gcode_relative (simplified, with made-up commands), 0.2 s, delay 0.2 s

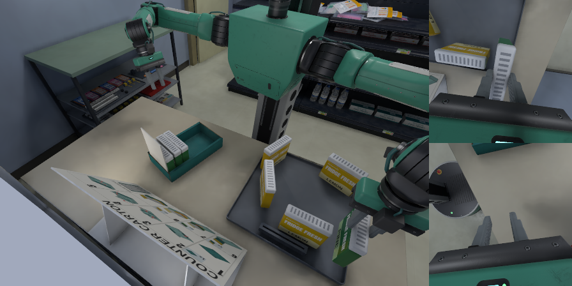R 454 -281 160, 4 34 -94, 100 -7 1, 34. L 523 545 168, 0 -1 -100, -19 98 -1, 28. Base. Camera 874 440 617, -51 -48 -71, -68 73 -1

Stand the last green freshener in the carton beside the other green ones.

T2 G91 G1 X2.8 Y-38.3 Z19.7 A-0.1 B0.0 C7.0 S0.5
